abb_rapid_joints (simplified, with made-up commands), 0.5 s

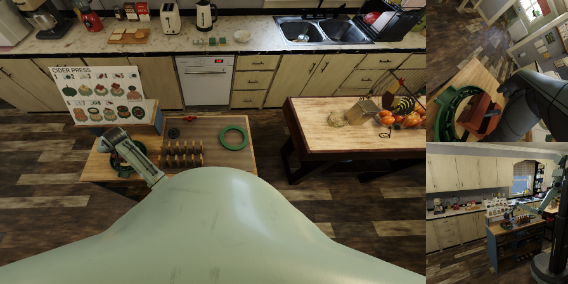R joints -50 19 95 10 -75 -43, 455 503 1004, 31 -1 -95, 3 100 0, 114, tips 20 -10 148, 27 122 150, 5 123 150, -17 123 145. Torso joints 780. Base. Camera 97 2 1743, 50 1 -87, 3 -100 0
MoveAbsJ [-50.1,19.4,94.8,10.5,-75.2,-43.3], v10, fine, tool0;
g_MoveTo 113.5;
Set_thumb [19.6,-9.9,148.0];
Set_index [27.1,122.5,150.0];
Set_middle [4.7,122.9,150.0];
Set_ring [-16.8,122.7,145.3];
Set_torso [779.8];
Set_base [0.0,0.0,0.0];

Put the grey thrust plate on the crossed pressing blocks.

MoveAbsJ [-45.0,10.9,108.3,11.1,-81.2,-39.7], v150, fine, tool0;
g_MoveTo 84.3;
Set_thumb [19.7,6.8,149.0];
Set_index [27.0,107.7,150.3];
Set_middle [4.8,107.3,150.0];
Set_ring [-16.0,106.6,145.3];
